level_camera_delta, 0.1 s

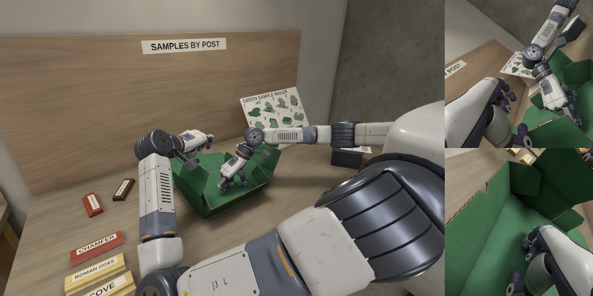R 18 511 692, 2 100 2, -90 2 -45, 25, tips 16 19 106, 17 74 105, 6 44 73, -10 41 65, -21 40 59. L -80 334 652, 13 83 55, -60 50 -62, 28, tips 16 -18 106, 16 -77 107, 6 -44 74, -10 -41 66, -21 -39 59. Base. Camera 508, -2 43 90, 100 5 0

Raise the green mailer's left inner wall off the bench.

R501519501499500499503t500499501i499502502m500500499r500500499l500500500 L462491505491503515501t499501500i500500500m500500500r500500500l500500500 B500500500
